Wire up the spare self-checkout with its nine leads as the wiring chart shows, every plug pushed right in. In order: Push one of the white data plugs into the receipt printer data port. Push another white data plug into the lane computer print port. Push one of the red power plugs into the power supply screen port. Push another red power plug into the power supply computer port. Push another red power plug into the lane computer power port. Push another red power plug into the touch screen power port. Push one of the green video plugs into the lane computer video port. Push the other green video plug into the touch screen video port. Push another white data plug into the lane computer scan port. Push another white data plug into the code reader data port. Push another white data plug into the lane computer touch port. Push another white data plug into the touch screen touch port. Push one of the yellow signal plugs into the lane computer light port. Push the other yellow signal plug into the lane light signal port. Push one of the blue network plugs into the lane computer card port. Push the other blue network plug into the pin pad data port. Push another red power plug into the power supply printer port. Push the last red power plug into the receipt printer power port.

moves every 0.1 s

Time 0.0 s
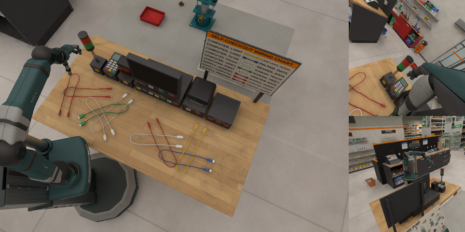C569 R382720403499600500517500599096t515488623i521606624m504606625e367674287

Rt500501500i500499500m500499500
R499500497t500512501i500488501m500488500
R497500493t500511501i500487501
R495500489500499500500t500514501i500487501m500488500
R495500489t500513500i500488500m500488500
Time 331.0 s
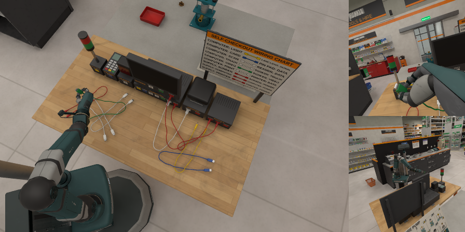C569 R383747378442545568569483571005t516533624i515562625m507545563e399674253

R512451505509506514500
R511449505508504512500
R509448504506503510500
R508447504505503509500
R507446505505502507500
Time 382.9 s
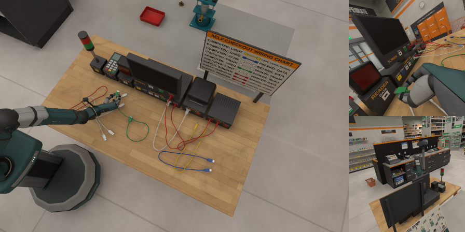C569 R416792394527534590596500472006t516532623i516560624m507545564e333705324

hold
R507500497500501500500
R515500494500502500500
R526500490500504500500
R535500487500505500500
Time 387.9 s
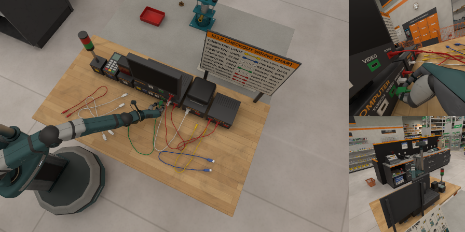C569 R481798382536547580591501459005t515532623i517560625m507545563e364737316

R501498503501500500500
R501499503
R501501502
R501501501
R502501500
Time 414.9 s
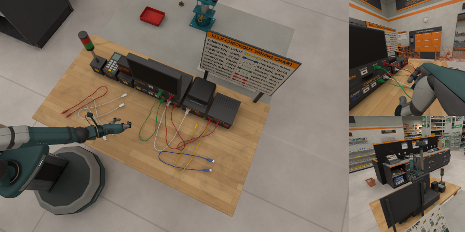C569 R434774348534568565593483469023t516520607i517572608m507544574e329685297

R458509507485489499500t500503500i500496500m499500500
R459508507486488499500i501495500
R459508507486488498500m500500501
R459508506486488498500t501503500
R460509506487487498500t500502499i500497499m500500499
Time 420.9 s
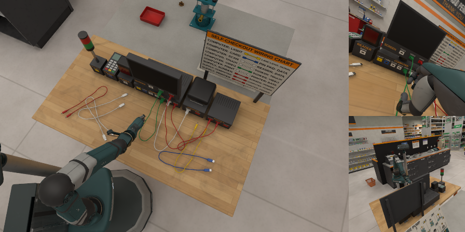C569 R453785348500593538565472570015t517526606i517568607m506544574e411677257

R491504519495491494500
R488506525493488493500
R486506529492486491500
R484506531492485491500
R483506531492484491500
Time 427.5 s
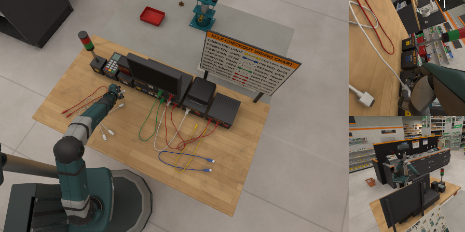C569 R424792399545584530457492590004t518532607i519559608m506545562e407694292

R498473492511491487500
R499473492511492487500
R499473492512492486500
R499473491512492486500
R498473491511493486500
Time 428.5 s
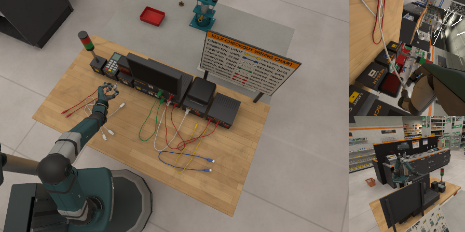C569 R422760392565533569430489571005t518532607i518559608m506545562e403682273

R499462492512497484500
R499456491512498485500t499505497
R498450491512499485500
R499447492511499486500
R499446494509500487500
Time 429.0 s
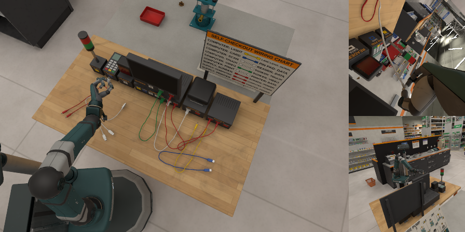C569 R421734388567501574426494567005t518532607i518559608m506545562e402677262

R499445494508500490500
R499444495507500492500
R500444495505500494500
R500445496504501495500
R499444496504500495500i502490494
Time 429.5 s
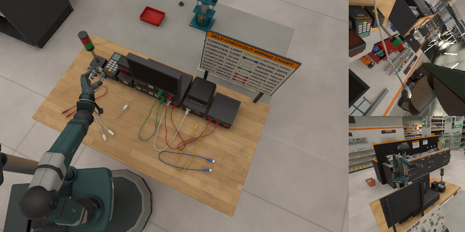C569 R421705386566485573426497567005t518532607i518559608m506545562e401674248

R499443496504500496500t499506496i503489493
R499443496503500496500i502489494
R499443497503501496500t499507496i502488493
R499443497503500496500t499509495i501487492
R499443496504501496500t500511494i503485490
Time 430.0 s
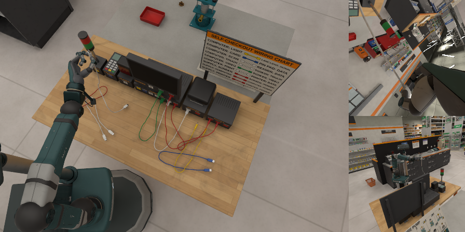C569 R420675384566476572426498567004t517532607i518559608m506545562e400673240

R499444496504501496500t500512493i503483489
R499444496503501496500t501514492i504482488
R499446497503501496500
R499449497503500496500
R499461497503500497500
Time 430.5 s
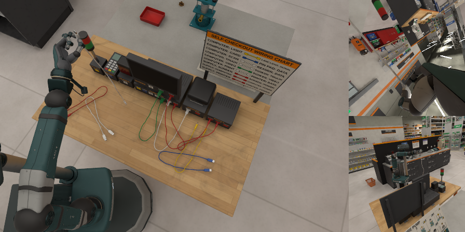C569 R420647382565468569427500568004t517532607i518558608m506545562e400673238

R499474498502500498500
R499487499
Rt500510494i503485490
Rt499506496i502489493m500501499
R500500500t499504497i502490494
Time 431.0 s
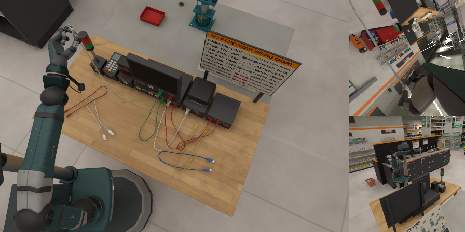C569 R420642382564466569427500568005t517532607i518559608m506545562e400673239

hold
Rm500500501
hold
hold
hold
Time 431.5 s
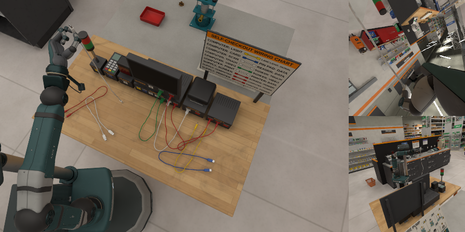C569 R420642382564466569427500568005t517532607i519559609m506546563e400673239

hold
hold
hold
hold
hold
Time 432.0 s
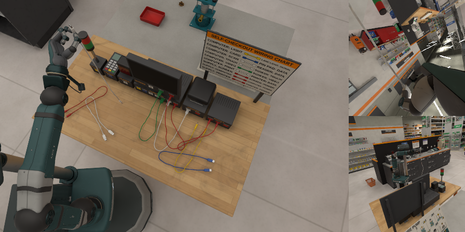C569 R420642382564466569427500568005t517532607i519559609m506546563e400673239

hold
hold
hold
hold
hold
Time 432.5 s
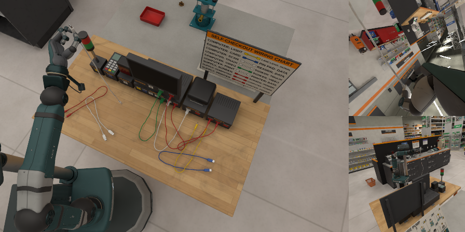C569 R420642382564466569427500568005t517532607i519559609m506546563e400673239

hold
hold
hold
hold
hold
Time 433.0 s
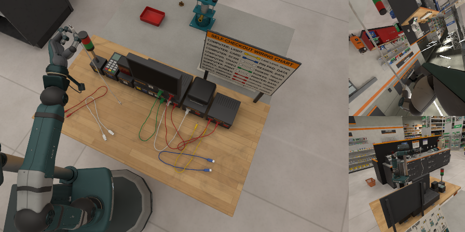C569 R420642382564466569427500568005t517532607i519559609m506546563e400673239

hold
hold
hold
hold
hold
R498501505
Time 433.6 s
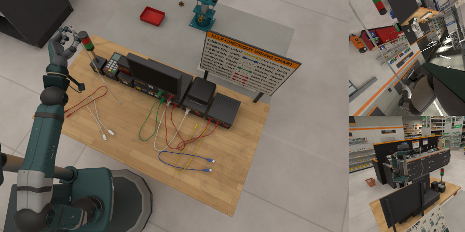C569 R420642382564466569427500568005t517532607i519559609m506546563e400673239

R496502510
R494503517501499499500
R493503520501499499500
R494504519
R495503513501499500500
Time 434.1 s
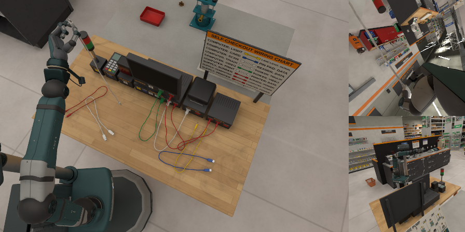C569 R417644390563465570426500567005t517532607i519559609m506546563e400674246

R497501506
hold
hold
hold
Ri502489493
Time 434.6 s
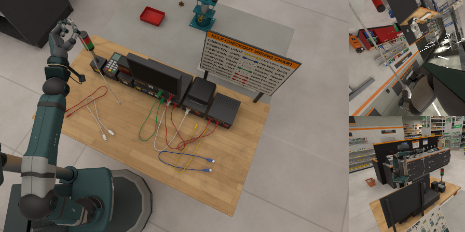C569 R417644392562465570425499567005t517532607i519559609m506546563e400674248

hold
hold
B500500499
B500500491
B500500478
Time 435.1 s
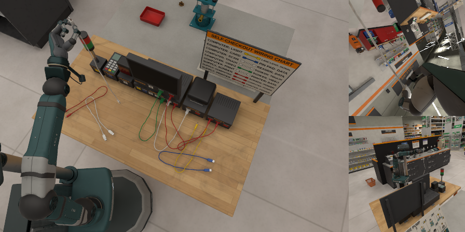C569 R418644392563465569426500567005t517532607i519558609m506546563e400674248

B500500462
B500500448
R501499499 B500500437
B500500429
R501500499 B500500425
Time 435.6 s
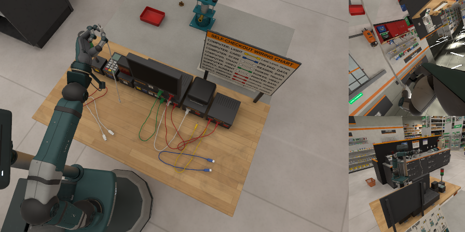C569 R447644382575465556440499580005t517532607i519558609m506546563e402674245

R501500500 B500500424
B500500426
B500500431
B500500440
B500500452
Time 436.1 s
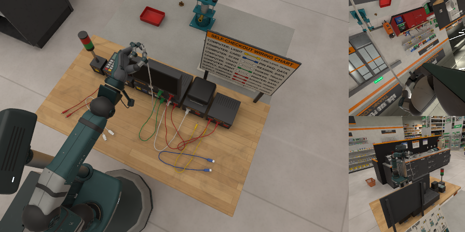C569 R482644362587465535462499592005t517532607i519558609m506546563e404674240

R499500500499500500500 B500500466
B500500482
R499500500 B497500494
R499500501 B488500500
R498499501 B474500501
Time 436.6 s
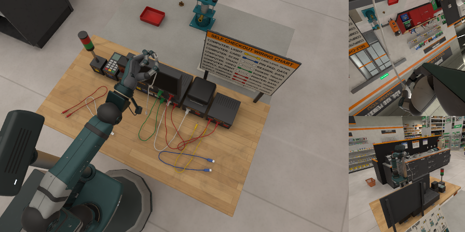C569 R489645356589465530468500595005t517532607i519558609m506546563e403674239

B461500501
B450500500
R499500500t500503498i502489492 B441500500
B436500500
B434500500
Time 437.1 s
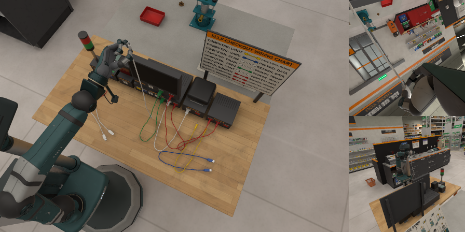C569 R464644368589465530468500595005t517532607i519558608m506546563e379674251

B436500499
B440500499
B448500500
B459500500
B471500500
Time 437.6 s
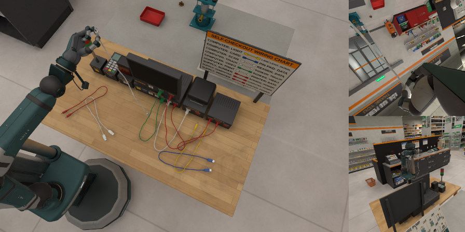C569 R438644381589465530468500595005t517532607i519558608m506546563e354674264

B485500500
hold
hold
hold
hold
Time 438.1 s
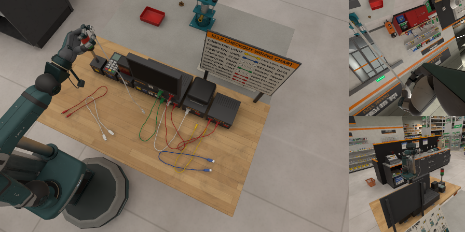C569 R436644382589465530468500595005t517532607i519558608m506546563e350674265

hold
hold
hold
hold
hold
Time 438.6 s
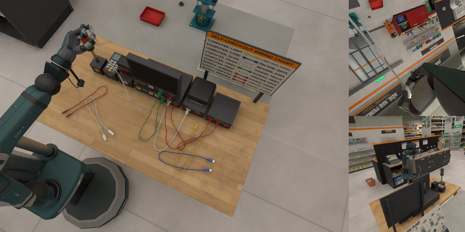C569 R435644382589465530468500595005t517532607i519558608m506546563e350674265

hold
hold
hold
hold
hold
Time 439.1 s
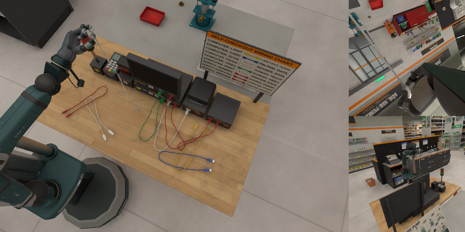C569 R435644382589465530468500595005t517532607i519558608m506546563e350674265

hold
hold
hold
hold
hold
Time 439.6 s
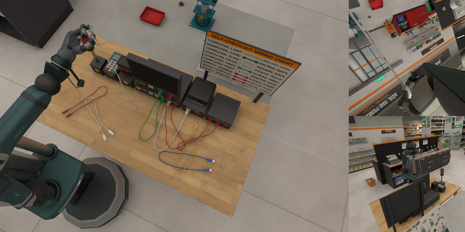C569 R435644382589465530468500595005t517532607i519558608m506546563e350674265

hold
hold
hold
hold
hold
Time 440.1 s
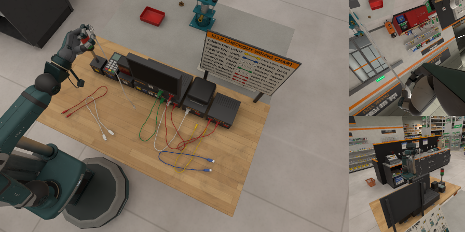C569 R435644382589465530468500595005t517532607i519558608m506546563e350674265

hold
hold
hold
hold
hold
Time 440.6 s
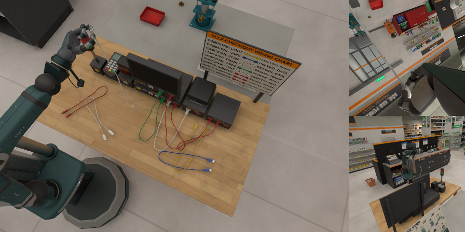C569 R435644382589465530468500595005t517532607i519558608m506546563e350674265

hold
hold
hold
hold
R500508498
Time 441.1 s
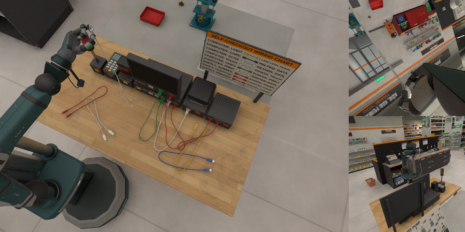C569 R435644382589465530468500595005t517532607i519558608m506546563e350674265

R500518495
R501529490501501500500
R503536485502502500500
R508537477503503500500t499506496i502488492
R513533469503505500500t499508495i502487491
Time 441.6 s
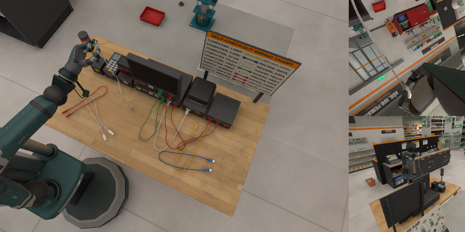C569 R437659376589464527470498595005t517532607i519558608m506546563e348673261

R517528464504506501500t499510495i503486490
R519524461505506501500t500511494i503484489
R520523461505507501500t500513493i501483488
R519525461504507501500t501514492i503482487
R518528462504507501500i504482487
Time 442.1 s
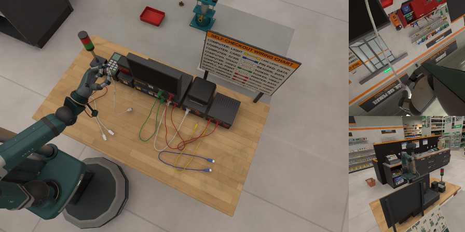C569 R445672357592464515481490598005t516532607i519558608m506546563e344673256

R516531464504506501500
R514535468504505501500
R512538470504505501500
R510541472503505501500
R509542474503504501500
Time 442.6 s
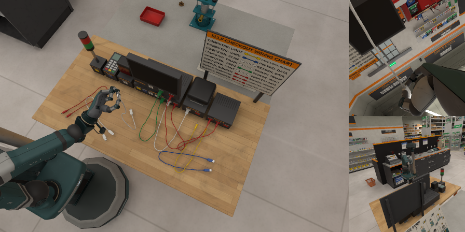C569 R451691341593465504489483598005t516532607i519558608m506546563e344673256

R508542474503504501500
R508542475503504501500
R508542474503504501500
R508542474503504500500
R507540475503504500500
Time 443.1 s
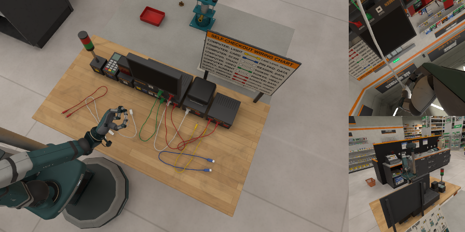C569 R454713328594466496496478597005t516532607i519558608m506546563e352674262

R507537477503504500500
R506529482502503500500
R504520487501503500500t501512493i503484489
R502510492t501511494i503485490
Rt500506496i502488492m500500499
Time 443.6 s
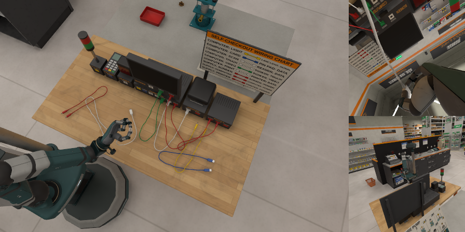C569 R456726321594466490501475597005t517532607i519558608m506546563e361676267

Rt500504497i502490493
R501500500
Rm500499500
hold
hold
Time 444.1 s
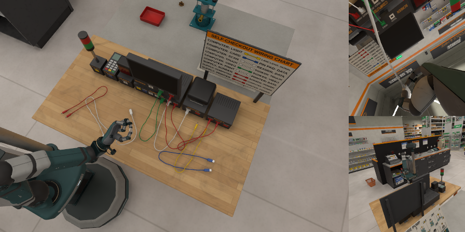C569 R456726320594466490501475597005t517532607i520558608m506545562e362676267

hold
hold
hold
hold
hold
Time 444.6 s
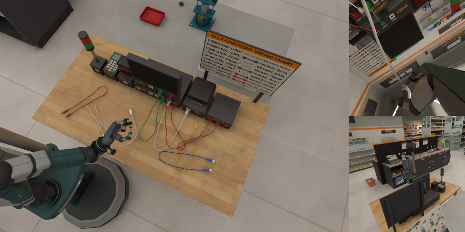C569 R456726320594466490501475597004t517532607i520558607m506545562e362676267

hold
hold
hold
hold
hold
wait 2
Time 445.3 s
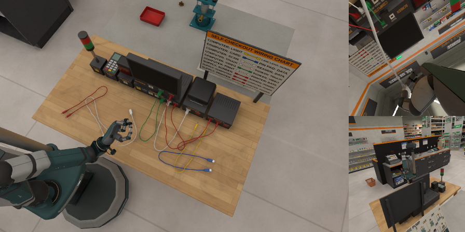C569 R456726320594466490501475597004t517532607i520558607m506545562e362676267

Ri501491495
hold
hold
hold
hold
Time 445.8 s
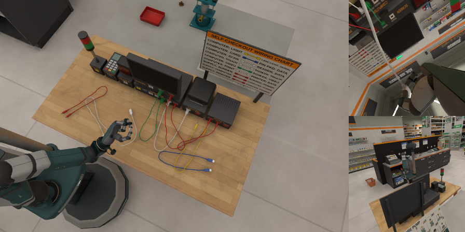C569 R456726320594466490501475597004t517532607i520558607m506545562e362676267

hold
hold
hold
hold
R499500500
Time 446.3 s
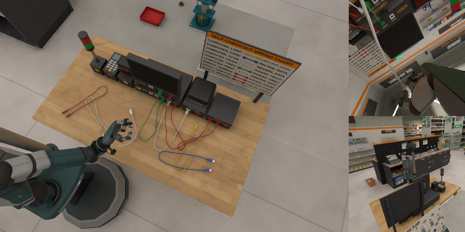C569 R456726320594466490501475597004t517532607i520558607m506545562e362676267

R497503504497500500500
R494506509493500500500
R490510516488500499500
R486514522485499498500
R484516525482499497500t501504497
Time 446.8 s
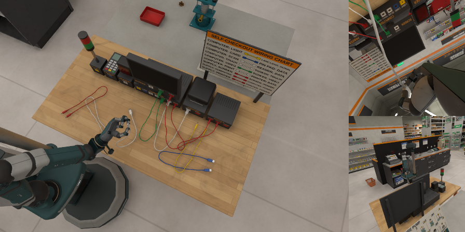C569 R452731328593463497500493600004t517532607i520558607m506545562e361676268

R483517527481498497500
R483517527481498496500t501506496i501490494
R483517526481497496500t501508495i501488493m500500501
R482517526481496496500t500510494i501487492
R480517526481496496500t500508495i501488493
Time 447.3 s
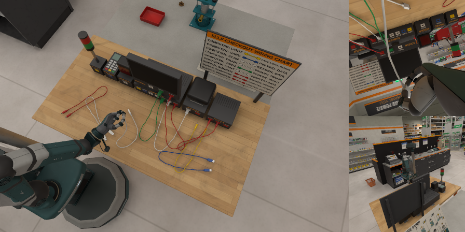C569 R443739342590458515497527596004t518532607i521558607m506545563e361676272

R478518525481495497500t501510494i501487492
R477519525482494498500t501511494i500486491
R475519524482493499500t501513493i500484490
R474520523482492500500t501514492i502483489
R474520522482492500500
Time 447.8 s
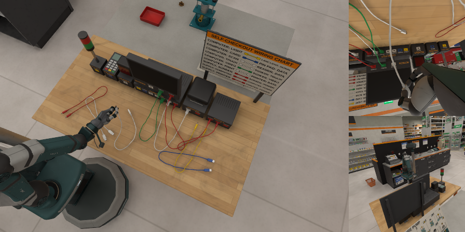C569 R431750354585464538488557582004t518532607i519558607m506545563e358676273

R475521521482492501500
R477522518482492503500
R480523515482493504500
R485523510482495506500
R490524507482496509500
